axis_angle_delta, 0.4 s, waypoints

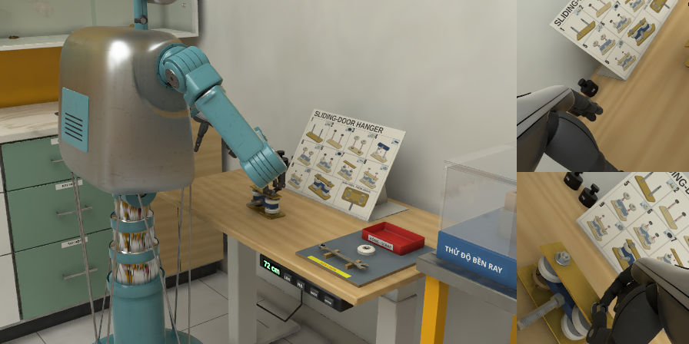R 410 -152 68, 0 -2 -100, 98 20 -1, 2, tips 17 34 106, 18 58 108, 7 44 68. L 418 199 143, 0 0 -100, -93 36 0, 96, tips 15 12 123, 21 -106 124, 4 -106 125. Base. Camera -779 -1623 749, 58 76 -31, 79 -61 0

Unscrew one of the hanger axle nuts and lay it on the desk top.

right position: 0.0 0.4 0.0; rotation: 0.02 0.03 1.00 47.3; gripper: 0.0; thumb: 0.0 0.0 -0.1; index: 0.1 -0.3 0.0; middle: 0.0 0.0 -0.1
left position: 0.0 0.0 0.0
base: -0.1 0.0 0.0
